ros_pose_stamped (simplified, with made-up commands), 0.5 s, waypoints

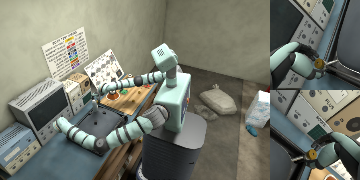R 623 27 875, 0 0 -100, 99 -14 0, 34, tips 10 16 104, 20 63 105, 6 62 105. L 641 363 876, 0 0 -100, -81 59 -1, 36, tips 14 -15 104, 21 -63 105, 5 -63 105. Base. Camera -99 873 1868, 32 -71 -63, -91 -41 0
right_pose: {position: {x: 0.6227, y: 0.0272, z: 0.8755}, orientation: {x: 0.754, y: 0.657, z: -0.001, w: 0.002}}
right_gripper: {position: 0.0341}
right_thumb: {thumb_x: 0.0103, thumb_y: 0.0161, thumb_z: 0.1045}
right_index: {index_x: 0.0204, index_y: 0.0631, index_z: 0.1052}
right_middle: {middle_x: 0.0057, middle_y: 0.0625, middle_z: 0.1054}
left_pose: {position: {x: 0.6410, y: 0.3630, z: 0.8755}, orientation: {x: -0.455, y: 0.891, z: -0.002, w: 0.001}}
left_gripper: {position: 0.0357}
left_thumb: {thumb_x: 0.0136, thumb_y: -0.0147, thumb_z: 0.1043}
left_index: {index_x: 0.0210, index_y: -0.0628, index_z: 0.1052}
left_middle: {middle_x: 0.0051, middle_y: -0.0633, middle_z: 0.1048}
base: {forward: 0.0000, left: 0.0000, turn_left: 0.000}

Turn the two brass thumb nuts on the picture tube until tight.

right_pose: {position: {x: 0.6227, y: 0.0273, z: 0.8755}, orientation: {x: 0.753, y: 0.658, z: -0.001, w: 0.002}}
right_gripper: {position: 0.0333}
right_thumb: {thumb_x: 0.0120, thumb_y: 0.0165, thumb_z: 0.1049}
right_index: {index_x: 0.0200, index_y: 0.0618, index_z: 0.1060}
right_middle: {middle_x: 0.0054, middle_y: 0.0620, middle_z: 0.1056}
left_pose: {position: {x: 0.6385, y: 0.3631, z: 0.8748}, orientation: {x: -0.775, y: 0.632, z: 0.003, w: -0.002}}
left_gripper: {position: 0.0334}
left_thumb: {thumb_x: 0.0135, thumb_y: -0.0159, thumb_z: 0.1049}
left_index: {index_x: 0.0200, index_y: -0.0618, index_z: 0.1052}
left_middle: {middle_x: 0.0051, middle_y: -0.0625, middle_z: 0.1050}
base: {forward: 0.0000, left: 0.0001, turn_left: 0.000}
